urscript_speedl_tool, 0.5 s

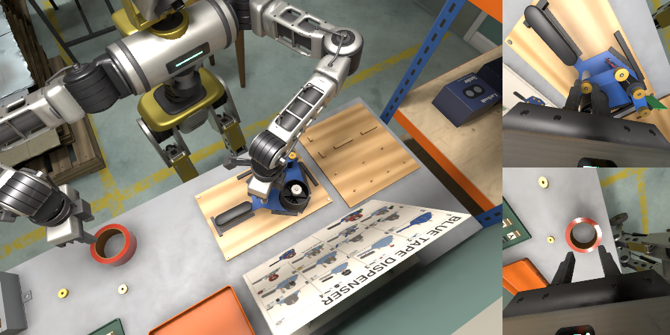R -393 655 187, 0 100 0, -36 0 93, 44. L 11 721 302, -2 100 -1, 39 2 92, 20. Base. Camera 1659, -3 89 46, 100 3 0

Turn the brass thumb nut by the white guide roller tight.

speedl(in_tool([0.000, 0.000, 0.000, 0.00, 0.00, 0.00]), a=5) # right
rq_move(153) # right
speedl(in_tool([0.001, 0.001, 0.000, -0.01, 0.00, 2.11]), a=5) # left
rq_move(255) # left
set_base([0.000, 0.000, 0.000])
